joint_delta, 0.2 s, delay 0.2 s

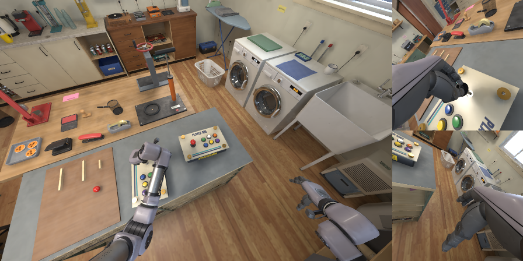R joints -30 65 126 28 -50 44, 399 -420 194, 0 0 -100, 100 0 0, 96, tips 15 -12 123, 26 105 124, 5 106 125, -16 106 122, -40 102 103. L joints 8 -2 95 -40 -100 82, 434 366 125, 0 0 -100, 0 -100 0, 6, tips 15 -36 124, 21 -58 125, 5 -57 125, -12 -42 56, -28 -40 51. Torso joints 775. Base. Head 11 57. Camera 228 14 855, 53 11 -84, 20 -98 0

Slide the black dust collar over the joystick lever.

L496498489500512510494t501487496i499506498m500506497r500500500l500500500 B500500500 E499500
